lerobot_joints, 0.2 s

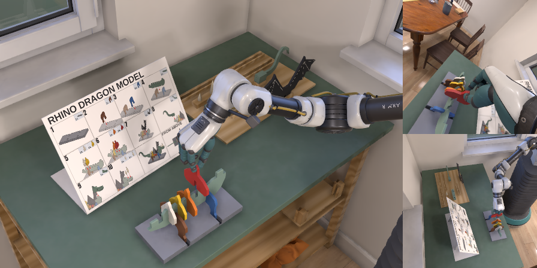R joints 30 46 93 54 -81 -8, 541 -452 217, 5 3 -100, 98 21 5, 0, tips 15 35 124, 16 55 126, 7 44 71, -10 41 63, -21 39 57. Torso joints 377. Base. Camera 928 301 1152, -33 -64 -70, -90 44 3
{"j1.pos": 29.7, "j2.pos": 45.5, "j3.pos": 92.8, "j4.pos": 53.6, "j5.pos": -80.9, "j6.pos": -8.3, "grip.pos": 0, "thumb_x.pos": 14.8, "thumb_y.pos": 35.4, "thumb_z.pos": 124.4, "index_x.pos": 16.1, "index_y.pos": 55.0, "index_z.pos": 126.1, "middle_x.pos": 6.6, "middle_y.pos": 44.0, "middle_z.pos": 70.7, "ring_x.pos": -10.0, "ring_y.pos": 40.9, "ring_z.pos": 62.6, "little_x.pos": -21.0, "little_y.pos": 39.3, "little_z.pos": 56.5, "t1.pos": 377.0, "forward.pos": 0.0, "left.pos": 0.0, "turn_left.pos": 0.0}

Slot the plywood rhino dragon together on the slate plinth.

{"j1.pos": 29.6, "j2.pos": 45.6, "j3.pos": 92.9, "j4.pos": 53.7, "j5.pos": -80.9, "j6.pos": -8.2, "grip.pos": 0, "thumb_x.pos": 15.1, "thumb_y.pos": 39.3, "thumb_z.pos": 123.6, "index_x.pos": 16.3, "index_y.pos": 51.0, "index_z.pos": 124.9, "middle_x.pos": 6.6, "middle_y.pos": 44.0, "middle_z.pos": 71.1, "ring_x.pos": -10.2, "ring_y.pos": 40.6, "ring_z.pos": 62.6, "little_x.pos": -20.6, "little_y.pos": 39.3, "little_z.pos": 56.3, "t1.pos": 377.0, "forward.pos": 0.0, "left.pos": 0.1, "turn_left.pos": 0.0}
